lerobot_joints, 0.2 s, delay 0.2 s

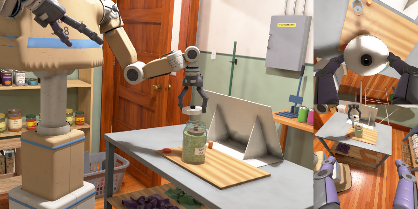R joints 55 72 -23 126 -69 26 165, 353 -233 498, 27 75 -60, 96 -26 10, 126, tips 0 -74 146, 0 74 147. L joints 23 11 6 94 16 -114 154, 425 393 224, 9 4 -100, 100 -4 9, 86, tips 0 53 146, 0 -50 147. Torso joints 741. Base. Camera 982 -933 530, -48 86 -20, 87 50 7
{"right_j1.pos": 55.1, "right_j2.pos": 72.4, "right_j3.pos": -23.2, "right_j4.pos": 126.1, "right_j5.pos": -69.3, "right_j6.pos": 26.3, "right_j7.pos": 165.3, "right_grip.pos": 100, "right_thumb_x.pos": 0.0, "right_thumb_y.pos": -74.4, "right_thumb_z.pos": 146.1, "right_index_x.pos": 0.0, "right_index_y.pos": 73.6, "right_index_z.pos": 146.7, "left_j1.pos": 23.4, "left_j2.pos": 11.0, "left_j3.pos": 5.7, "left_j4.pos": 94.1, "left_j5.pos": 16.0, "left_j6.pos": -114.1, "left_j7.pos": 154.2, "left_grip.pos": 68, "left_thumb_x.pos": 0.0, "left_thumb_y.pos": 52.5, "left_thumb_z.pos": 146.1, "left_index_x.pos": 0.0, "left_index_y.pos": -49.9, "left_index_z.pos": 147.0, "t1.pos": 741.4, "forward.pos": 0.0, "left.pos": 0.0, "turn_left.pos": 0.0}

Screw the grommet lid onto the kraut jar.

{"right_j1.pos": 54.8, "right_j2.pos": 72.7, "right_j3.pos": -22.9, "right_j4.pos": 126.6, "right_j5.pos": -69.0, "right_j6.pos": 26.5, "right_j7.pos": 165.7, "right_grip.pos": 100, "right_thumb_x.pos": 0.0, "right_thumb_y.pos": -74.4, "right_thumb_z.pos": 146.1, "right_index_x.pos": 0.0, "right_index_y.pos": 73.6, "right_index_z.pos": 146.8, "left_j1.pos": 32.9, "left_j2.pos": 7.2, "left_j3.pos": 0.6, "left_j4.pos": 76.1, "left_j5.pos": 15.3, "left_j6.pos": -109.7, "left_j7.pos": 156.1, "left_grip.pos": 56, "left_thumb_x.pos": 0.0, "left_thumb_y.pos": 12.8, "left_thumb_z.pos": 139.2, "left_index_x.pos": 0.0, "left_index_y.pos": 5.8, "left_index_z.pos": 130.2, "t1.pos": 741.4, "forward.pos": 0.0, "left.pos": 0.0, "turn_left.pos": 0.0}
